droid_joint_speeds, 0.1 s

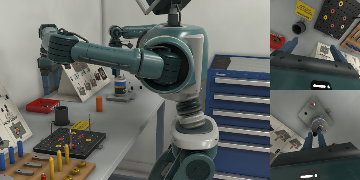R joints 74 99 -73 118 -87 90 150, 309 -458 134, 0 0 -100, -76 65 0, 19. L joints 102 15 -94 82 -79 91 -113, 483 21 188, 0 0 -100, 0 100 0, 110. Torso joints 402. Base. Camera 28 1324 570, 10 -95 -28, -99 -10 1

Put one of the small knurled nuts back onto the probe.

[-0.01, 0.01, 0.00, 0.00, 0.01, -0.02, 0.05, 0.75, 0.00, 0.00, 0.00, 0.00, 0.00, 0.00, 0.00, 0.00, 0.000, 0.000, 0.000, 0.00]
